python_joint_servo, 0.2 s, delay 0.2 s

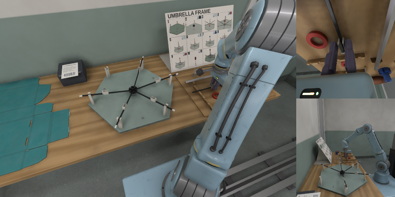R joints 49 23 8 107 -20 59 36, 403 -316 781, -1 0 -100, 100 -1 -1, 16. Torso joints 283. Base. Camera 14 159 1268, 63 -22 -75, -33 -95 0
arm.servo_j([0.849, 0.408, 0.141, 1.863, -0.356, 1.034, 0.632])
arm.gripper.move(0.016)
torso.move(0.283)
base.move(0.000, 0.000, 0.000)

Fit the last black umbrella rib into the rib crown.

arm.gripper.move(0.000)
